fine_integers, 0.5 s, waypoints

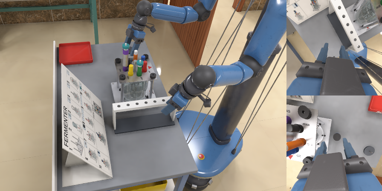R 537 -150 182, 31 11 -94, 33 -94 0, 56. L 479 298 229, 33 -28 -90, -65 -76 0, 40. Base. Camera 778 895 959, -21 -66 -72, -97 24 7
53739,-15027,18248,-29972,-5065,-5087,5614,47940,29775,22893,27464,-10093,6160,3985,0,0,0

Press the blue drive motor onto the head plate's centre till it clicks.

53416,-16258,11497,-29778,-5596,-5276,5614,47947,29797,22867,27465,-10092,6156,3985,2,4,-3
